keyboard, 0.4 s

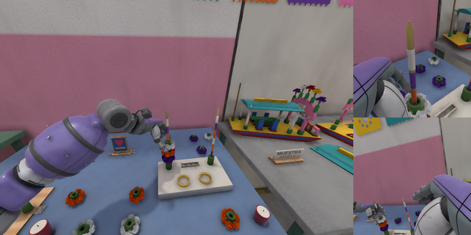R 344 40 136, -77 63 9, -5 -21 98, 96, tips 15 -12 123, 21 106 124, 4 106 125, -13 107 122. L -35 293 385, 49 87 -6, -16 3 -99, 33, tips 15 -14 124, 16 -78 125, 7 -45 66, -10 -42 58. Base. Head -6 26. Camera 449, 0 43 90, 100 0 0

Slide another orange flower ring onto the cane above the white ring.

L> z10 thumb 0 2 0 index 0 -2 0 middle 0 0 5 ring 0 1 5
